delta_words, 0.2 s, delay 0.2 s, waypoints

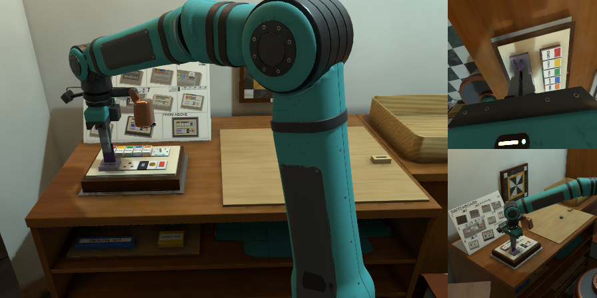R -309 431 861, 0 100 0, -3 0 100, 4. Camera 1318, 0 46 89, 100 1 0

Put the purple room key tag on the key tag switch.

R down 14 close 4
